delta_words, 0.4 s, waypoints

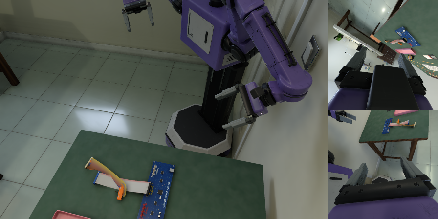R -103 480 918, 23 60 -76, -97 21 -13, 94. L 192 544 480, -77 63 9, 14 32 -94, 94. Camera 805, 0 74 67, 100 0 0

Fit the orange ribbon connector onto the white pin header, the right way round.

L left 13 down 9 near 8 tipnear 5 cw 2 tipright 2 close 15
